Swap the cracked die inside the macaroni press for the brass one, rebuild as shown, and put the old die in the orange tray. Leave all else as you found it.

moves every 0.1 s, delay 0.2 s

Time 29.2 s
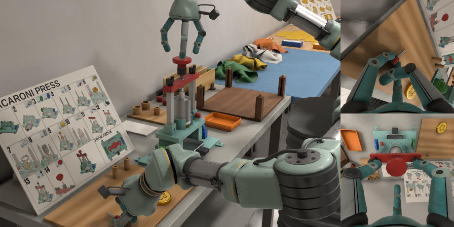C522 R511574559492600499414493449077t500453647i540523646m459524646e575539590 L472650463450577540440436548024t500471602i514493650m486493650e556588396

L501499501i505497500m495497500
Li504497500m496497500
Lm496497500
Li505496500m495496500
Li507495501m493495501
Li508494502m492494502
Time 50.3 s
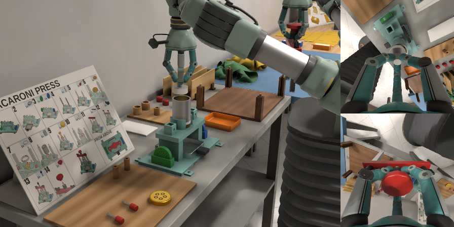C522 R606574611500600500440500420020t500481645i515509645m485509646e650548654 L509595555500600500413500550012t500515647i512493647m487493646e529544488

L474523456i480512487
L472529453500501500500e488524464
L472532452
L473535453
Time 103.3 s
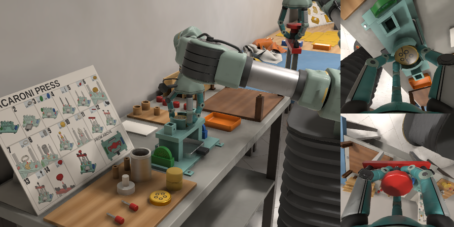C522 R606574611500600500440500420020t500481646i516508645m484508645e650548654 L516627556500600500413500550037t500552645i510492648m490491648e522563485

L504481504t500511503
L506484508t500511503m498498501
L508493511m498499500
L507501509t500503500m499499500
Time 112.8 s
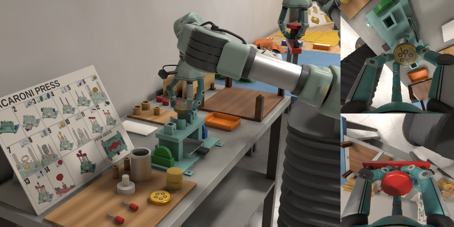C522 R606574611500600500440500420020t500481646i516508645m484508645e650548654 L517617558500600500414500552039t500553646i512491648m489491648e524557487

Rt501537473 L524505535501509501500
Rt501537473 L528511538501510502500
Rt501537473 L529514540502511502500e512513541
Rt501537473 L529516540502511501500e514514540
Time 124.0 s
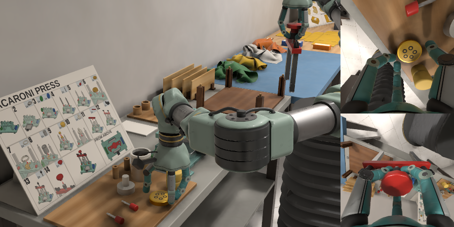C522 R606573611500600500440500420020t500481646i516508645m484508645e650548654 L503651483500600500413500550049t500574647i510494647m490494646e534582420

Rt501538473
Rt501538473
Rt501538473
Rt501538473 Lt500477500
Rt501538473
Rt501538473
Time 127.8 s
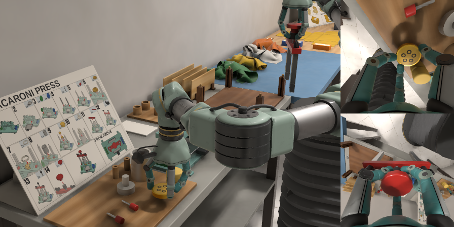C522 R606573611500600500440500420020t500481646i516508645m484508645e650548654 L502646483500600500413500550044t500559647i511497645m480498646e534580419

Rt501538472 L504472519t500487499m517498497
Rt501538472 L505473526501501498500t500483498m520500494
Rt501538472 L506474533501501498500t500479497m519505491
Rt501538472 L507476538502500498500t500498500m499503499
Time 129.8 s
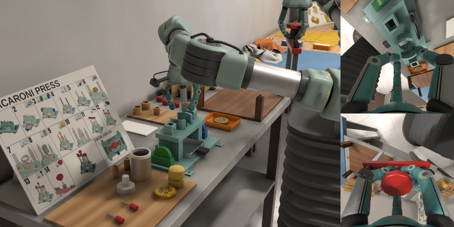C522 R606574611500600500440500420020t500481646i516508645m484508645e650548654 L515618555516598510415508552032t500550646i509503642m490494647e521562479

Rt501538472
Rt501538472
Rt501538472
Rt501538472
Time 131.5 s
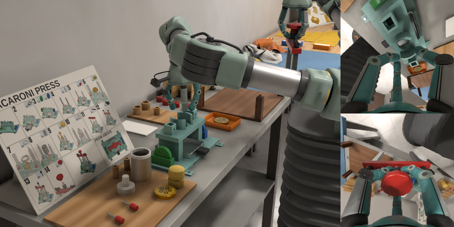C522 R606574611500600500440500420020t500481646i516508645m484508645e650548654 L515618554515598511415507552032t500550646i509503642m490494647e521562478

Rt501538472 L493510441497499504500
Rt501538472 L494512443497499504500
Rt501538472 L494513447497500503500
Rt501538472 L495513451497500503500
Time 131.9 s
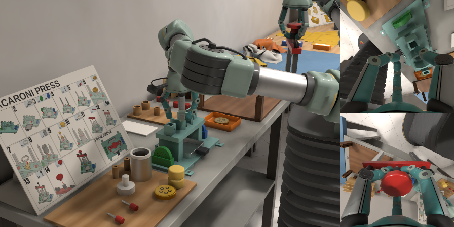C522 R606573611500600500440500420020t500481646i516508645m484508645e650548654 L512619535510599508414505551032t500550646i509503642m490494647e521563461

Rt501538472 L495514454497500503500
Rt501538472 L495516455497500503500e508511466
Rt501538472 L495519454498500503500e510511465
Rt501538472 L495522453498500503500
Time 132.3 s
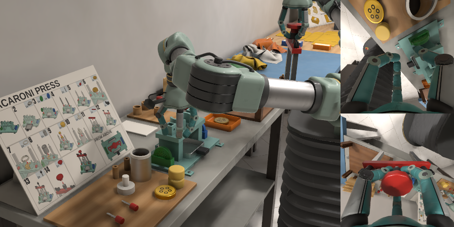C522 R606574611500600500440500420020t500481646i516508645m484508645e650548654 L510624517506600505414503551032t500550646i509503642m490494647e523566445

Rt501538472 L495524454498500503500
Rt501538472 L496526459498500502500
Rt501538472 L496527466498500502500
Rt501538472 L498527475
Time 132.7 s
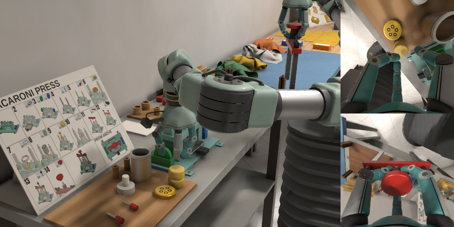C522 R606573611500600500440500420020t500481646i516508645m484508645e650548654 L507633500502600502414501551032t500550646i509503642m490494647e528571432

Rt501538472 L499526483
Rt501538472 L500517491499500501500
Rt501538472
Rt501538472 L501500499
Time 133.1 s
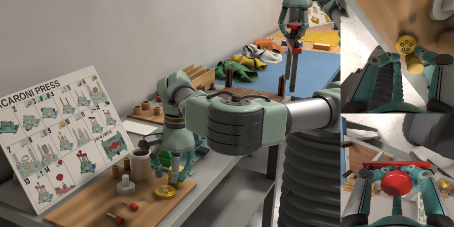C522 R606573611500600500440500420020t500481646i516508645m484508645e650548654 L506643490501600500414500551032t500550646i509503642m490494647e531578424

Rt501538472
Rt501538472
Rt501538472
Rt501538472
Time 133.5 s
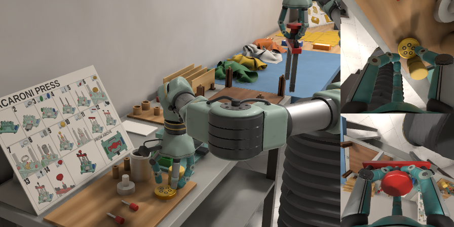C522 R606573611500600500440500420020t500481646i516508645m484508645e650548654 L506645489500600500414500551032t500550646i509503642m490494647e531579424

Rt501538472
Rt501538472 L501499500
Rt501538472
Rt501538472
Rt501538472
Rt501538472
Rt501538472
Rt501538472 Lt500517500i501491505
Rt501538472
Rt501538472 Lt500516500
Rt501538472 Lt500510500i501497501
Rt501538472
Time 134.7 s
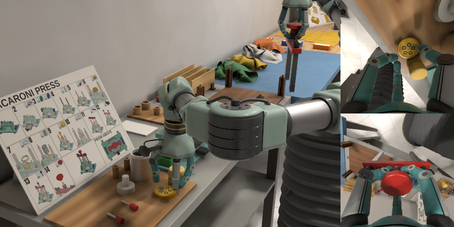C522 R606573611500600500440500420020t500481646i516508645m484508645e650548654 L506645490500600500414500551040t500563647i509497646m490494647e531579424

Rt501538472
Rt501538472
Rt501538472
Rt501538472
Rt501538472
Rt501538472
Rt501538472
Rt501538472
Rt501538472
Rt501538472 L500503500t500503500
Rt501538472 L500510500
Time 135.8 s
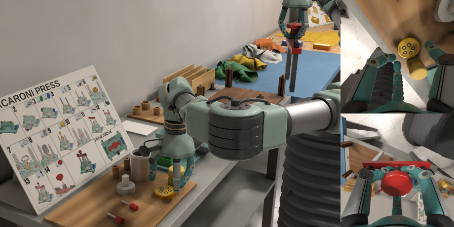C522 R606573611500600500440500420020t500481646i516508645m484508645e650548654 L506645490500600500414500551048t500573647i510494647m490494647e531579424

Rt501538472 L501516500
Rt501538472 L501517499
Rt501538472 L501512499
Rt501538472
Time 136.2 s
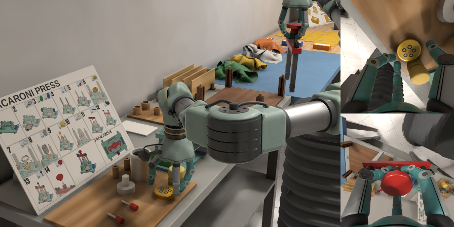C522 R606574611500600500440500420020t500481646i516508645m484508645e650548654 L506649490500600500414500550050t500576647i510494647m490494647e531581424

Rt501538472
Rt501538472 L501499499
Rt501538472
Rt501538472
Rt501538472 Lt500488501i496502500m504502500
Rt501538472 Lm505504500
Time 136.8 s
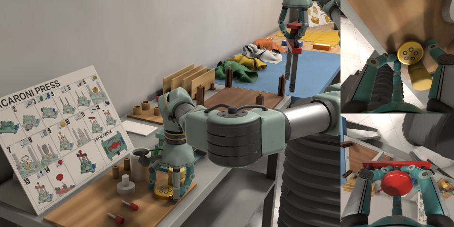C522 R606573611500600500440500420020t500481646i516508645m484508645e650548654 L506652490500600500414500551050t500576647i510494647m490494647e531583424

Rt501538472 Lt500488501i495503500m506504500
Rt501538472 Lt500489499i498501500m506505499
Rt501538472 Lt500488498m506504498
Rt501538472 Lt500488498i499500499m505504497
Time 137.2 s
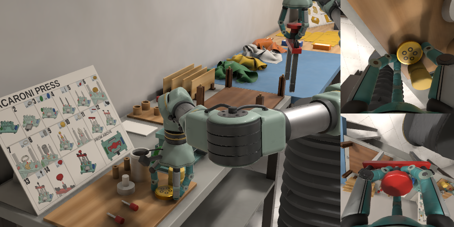C522 R606574611500600500440500420020t500481646i516508645m484508645e650548654 L506652490500600500414500551038t500565648i507496647m493496648e531583424

Rt501538472 Lt500484498i499501498m503503497
Rt501538472 Lt500479498i498503497m500502498
Rt501538472 Lt500476498i498505497m497502499
Rt501538472 Lt500477499i497508496m496505498
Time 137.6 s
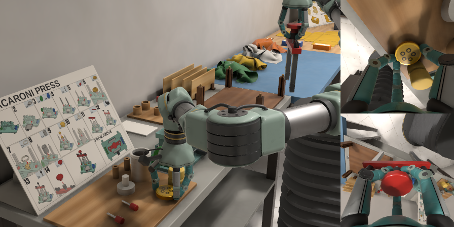C522 R606574611500600500440500420020t500481646i516508645m484508645e650548654 L506652490500600500414500551036t500560645i508494647m494494648e531583424

Rt501538472 Lt500480500i496512495m496508497
Rt501538472 Lt500483501i496515495m497512497
Rt501538472
Rt501538472
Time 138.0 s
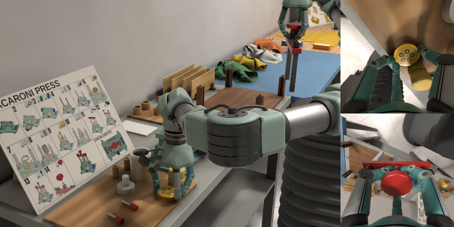C522 R606573611500600500440500420020t500481646i516508645m484508645e650548654 L506652490500600500414500551037t500556646i506491646m491492646e531583424

Rt501538472
Rt501538472
Rt501538472 L501498500
Rt501538472 L501496500
Rt501538472 L500494500
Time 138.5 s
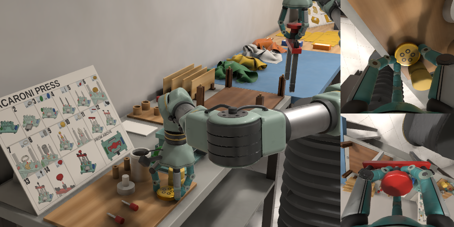C522 R606573611500600500440500420020t500481646i516508645m484508645e650548654 L506652489500600500414500550037t500558647i505493646m490494646e531583424

Rt501538472 L500493500
Rt501538472 L501492499
Rt501538472 L501492499
Rt501538472 L501492499
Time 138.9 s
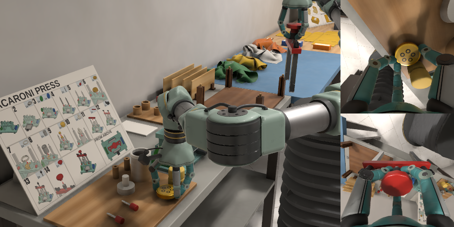C522 R606574611500600500440500420020t500481646i516508645m484508645e650548654 L505651490500600500414500551037t500558647i505493646m489494646e531582424

Rt501538472
Rt501538472
Rt501538472
Rt501538472
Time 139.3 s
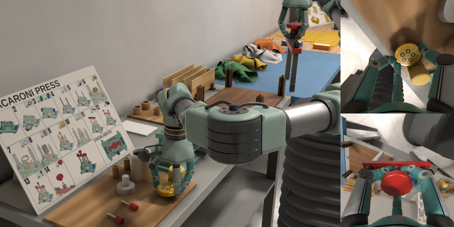C522 R606573611500600500440500420020t500481646i516508645m484508645e650548654 L506649490500600500414500551037t500558647i505493646m489494646e531581424

Rt501538472
Rt501538472
Rt501538472 L500497498
Rt501538472 L499496497
Rt501538472 L497496496
Rt501538472 L497496496
Rt501538472 L497496496
Rt501538472 L498495496
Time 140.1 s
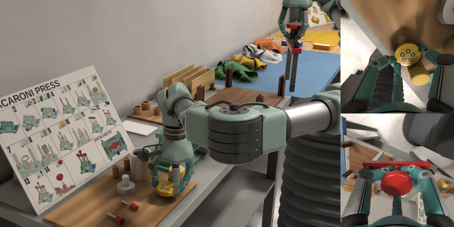C522 R606573611500600500440500420020t500481646i516508645m484508645e650548654 L505648489500600500414500551037t500558647i505493646m489494646e531581424

Rt501538472 L498495497
Rt501538472 L499496498
Rt501538472
Rt501538472 L500498499
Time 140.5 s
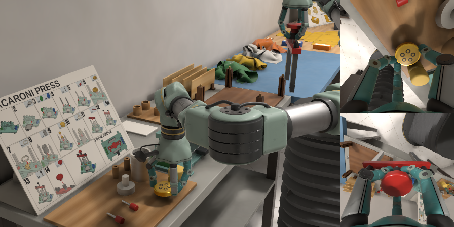C522 R606573611500600500440500420020t500481646i516508645m484508645e650548654 L504648488500600500414500550037t500558647i505493646m489494646e531581423

Rt501538472
Rt501538472 L501498499
Rt501538472
Rt501538472
Rt501538472
Rt501538472 L501496499
Rt501538472 L501492500
Rt501538472 L502483503501500500500
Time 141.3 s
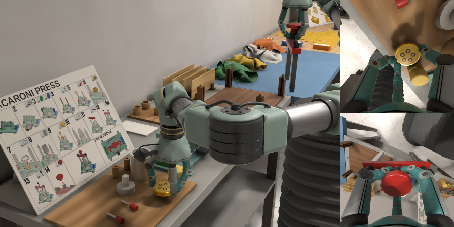C522 R606573611500600500440500420020t500481646i516508645m484508645e650548654 L503647488500600500414500551037t500558647i505493646m489494646e531581423

Rt501538472 L502474507
Rt501538472 L503470512
Rt501538472 L504470516501499500500
Rt501538472 L506473522502499500500
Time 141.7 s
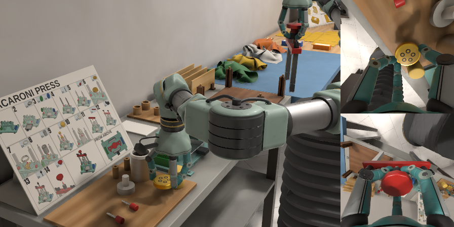C522 R606573610500600500440500420020t500481646i516508645m484508645e650548654 L503641489500600500414500551037t500558647i505493646m489494646e531578424

Rt501538472 L506475526502500499500
Rt501538472 L507476531502500499500
Rt501538472 L507478534502500499500
Rt501538472 L508480537503500499500
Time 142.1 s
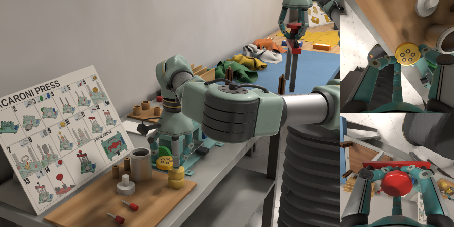C522 R606573611500600500440500420020t500481646i516508645m484508645e650548654 L505632498501600502414500550037t500558647i505493646m489494646e529573429

Rt501538472 L509482538503500499500
Rt501538472 L509484538503500499500
Rt501538472 L509485538503500499500
Rt501538472 L509486539503500499500e493489533
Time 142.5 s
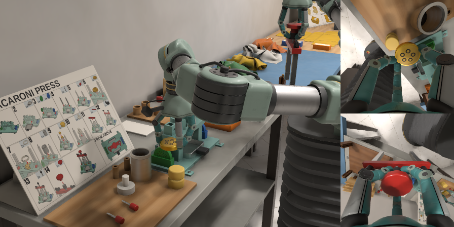C522 R606574611500600500440500420020t500481646i516508645m484508645e650548654 L508626512503600505413500550037t500558647i505493646m489494646e525568439

Rt501538472 L509486542503500499500
Rt501538472 L510487548504500499500
Rt501538472 L511488554504500498500
Rt501538472 L512490558504500498500
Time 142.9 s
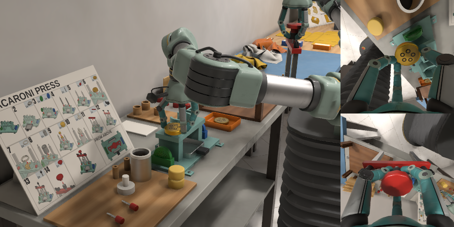C522 R606574611500600500440500420020t500481646i516508645m484508645e650548654 L511621527504600508413500550037t500558647i505493646m489494646e523564451

Rt501538472 L512493557504500498500
Rt501538472 L511497547504500499500
Rt501538472 L509500535
Rt501538472 L505500519
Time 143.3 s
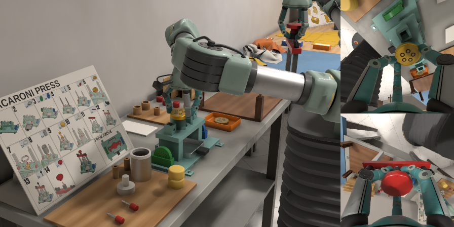C522 R606574611500600500440500420020t500481646i516508645m484508645e650548654 L515619548507599512414500550037t500558647i505493646m489494646e521562469

Rt501538472
Rt501538472
Rt501538472 L501498498501500500500
Rt501538472
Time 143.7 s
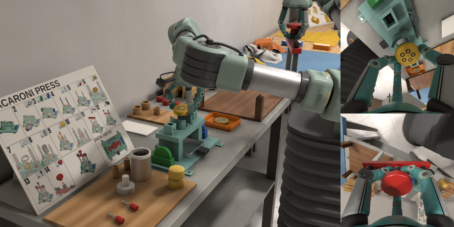C522 R606574611500600500440500420020t500481646i516508645m484508645e650548654 L517619556507599514413499550037t500558647i505493646m489494646e521563477

Rt501538472
Rt501538472 L500502498
Rt501538472 L499505498
Rt501538472 L499508498
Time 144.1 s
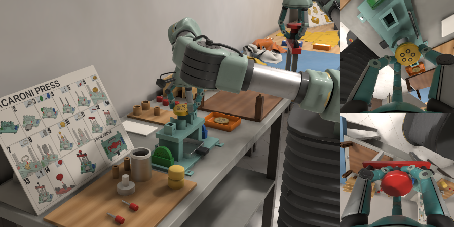C522 R606574611500600500440500420020t500481646i516508645m484508645e650548654 L517619556508599514413499550037t500558647i505493646m489494646e521563477

Rt501538472 L500506498
Rt501538472 L499504496
Rt501538472 L499501495
Rt501538472 L499500496497500503500
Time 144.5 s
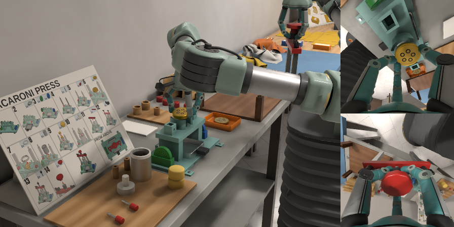C522 R606574611500600500440500420020t500481646i516508645m484508645e650548654 L516622556508599514413499550037t500558647i505493646m489494646e521565477

Rt501538472 L501500499493500505500
Rt501538472 L502501500490500506500
Rt501538472 L502501501490500506500
Rt501538472 L502505500493499504500
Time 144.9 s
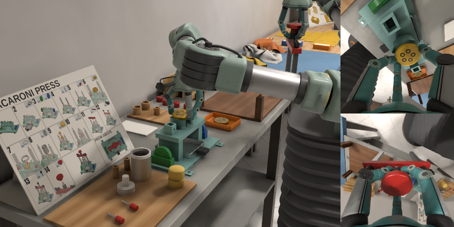C522 R606574611500600500440500420020t500481646i516508645m484508645e650548654 L516623555504599509414499550037t500558647i505493646m489494647e521565478

Rt501538472 L501508500
Rt501538472 L501510499e500504505
Rt501538472 L501510499
Rt501538472 L502510499
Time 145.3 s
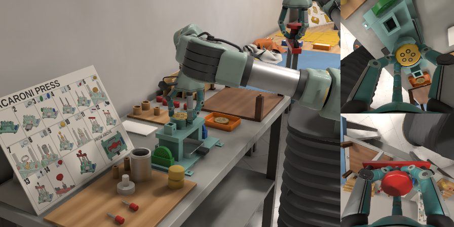C522 R606574611500600500440500420020t500481646i516508645m484508645e650548654 L516626555500600501413499550037t500558647i505493646m489495647e522563484

Rt501538472 L502509499
Rt501538472 L502506499
Rt501538472
Rt501538472
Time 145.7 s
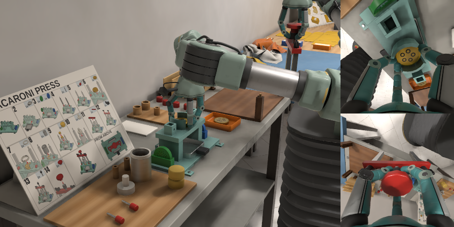C522 R606574611500600500440500420020t500481646i516508645m484508645e650548654 L516630555500600501413500550037t500558647i505493646m489495647e522564484

Rt501538472
Rt501538472 L500499499
Rt501538472
Rt501538472 Lt500510500i506496500m494497500
Rt501538472 Lt500512499
Rt501538472 Lt500515498i506496500m494496500
Rt501538472 Lt500511498i506496499m495496500
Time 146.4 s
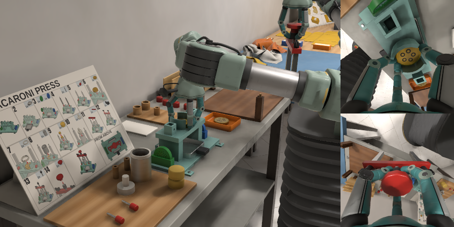C522 R606574611500600500440500420020t500481646i516508645m484508645e650548654 L516631556500600501413499550041t500562647i506493645m487494646e522565484

Rt501538472 L501499498t500506500i506497500m496496500
Rt501538472 Lt500503501i504498501m497497501
Rt501538472 Lt500503500i502499501m500500501
Rt501538472 Lt500502500m504503501
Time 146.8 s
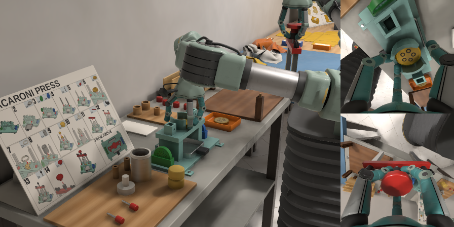C522 R606574611500600500440500420020t500481646i516508645m484508645e650548654 L516631556500600501413499550060t500576646i513488645m482490646e522565484

Rt501538472 Lm506505501
Rt501538472
Rt501538472 Lm505505500
Rt501538472
Rt501538472 Lm499500499
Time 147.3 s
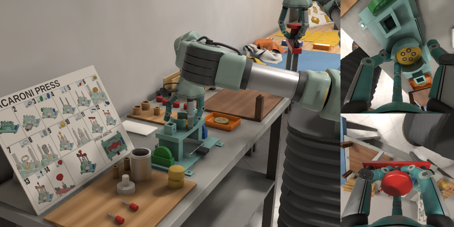C522 R606574611500600500440500420020t500481646i516508645m484508645e650548654 L516631556500600501413499550059t500578646i514488646m486493647e522565484

Rt501538472 Lm494497499
Rt501538472 Lm494496499
Rt501538472 L503498497m494495499
Rt501538472 L504496497m498498500
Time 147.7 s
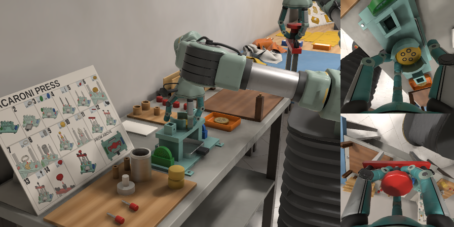C522 R606574611500600500440500420020t500481646i516508645m484508645e650548654 L516631556500600501413499550058t500578646i514488646m487494646e522565484

Rt501538472 L504488497i500501501m500500501
Rt501538472 L502481498t500499500i501501500m501501501
Rt501538472 L502475498i501502501m501500501
Rt501538472 L501475497t500499500i502502500
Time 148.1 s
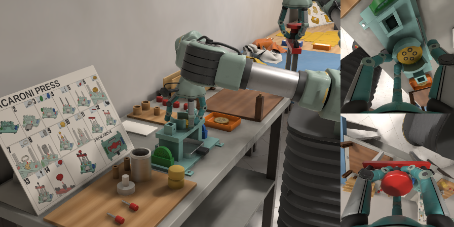C522 R606574611500600500440500420020t500481646i516508645m484508645e650548654 L517630555500600501413499550062t500578646i514488646m482491646e522564484

Rt501538472 L497478493t500499500
Rt501538472 L491484486i501501500
Rt501538472 L485490477
Rt501538472 L480495469
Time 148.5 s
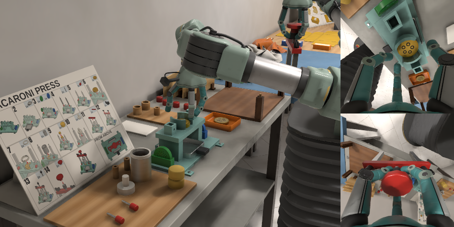C522 R606574611500600500440500420020t500481646i516508645m484508645e650548654 L517621554500600501413499550061t500577646i516490646m483491647e523559483

Rt501538472 L476499463
Rt501538472 L474502460
Rt501538472 L474504461
Rt501538472 L475506462499500500500
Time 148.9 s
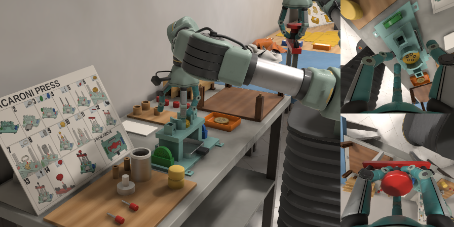C522 R606574611500600500440500420020t500481646i516508645m484508645e650548654 L510619545500600501413499550060t500576646i516490646m483491647e522559474

Rt501538472 L475507462
Rt501538472 L474508460
Rt501538472 L472510458
Rt501538472 L472512458
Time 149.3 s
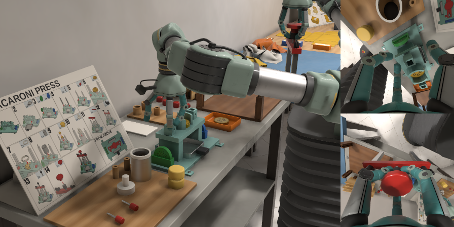C522 R606574611500600500440500420020t500481646i516508645m484508645e650548654 L500621531500600501413500550060t500576646i516490646m483491647e521563463

Rt501538472 L477513465e501512481
Rt501538472 L484512474
Rt501538472 L491507485
Rt502538472m536476466 L496504492
